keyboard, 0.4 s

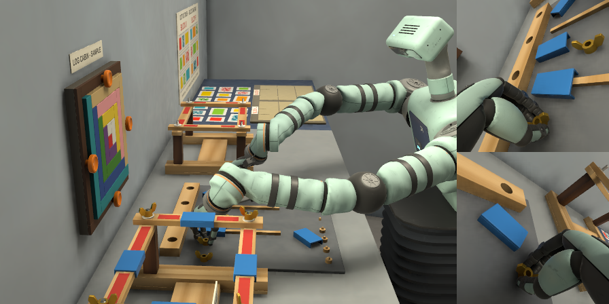R 28 605 1392, 0 100 0, -69 0 72, 10, tips 13 27 104, 18 50 105, 3 50 105. L -53 605 1095, 0 100 0, 69 0 -72, 10, tips 13 -28 104, 18 -49 106, 3 -50 105. Base. Camera 625, 0 33 94, 100 0 0

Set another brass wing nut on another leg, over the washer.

R> r19 q3 x10 thumb 0 -2 1 index 0 -1 -1 middle 0 -1 -1 L> a1 r10 x10 thumb 0 -1 0 index 0 1 0 middle 0 2 -1
